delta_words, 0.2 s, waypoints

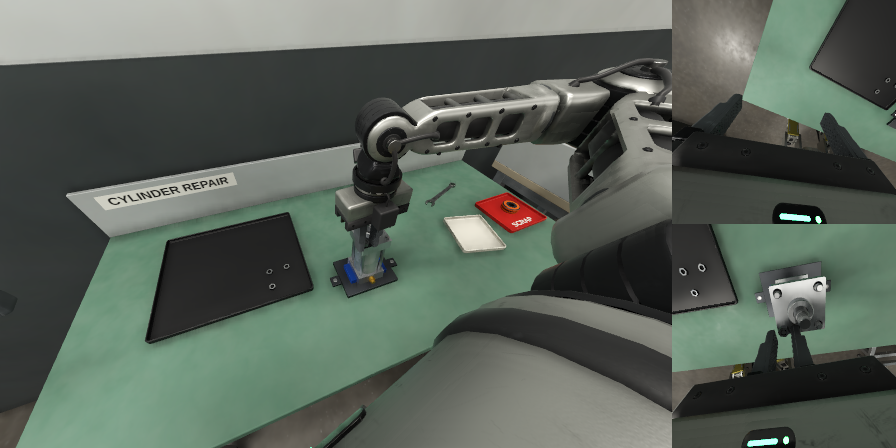R 58 321 275, 0 100 0, 91 0 41, 20. L -409 227 77, 0 100 0, 84 0 54, 110. Base. Head -33 45. Camera 479, 0 71 71, 100 0 0

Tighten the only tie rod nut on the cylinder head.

R right 2 away 1 ccw 11 close 20 L right 0 E501500
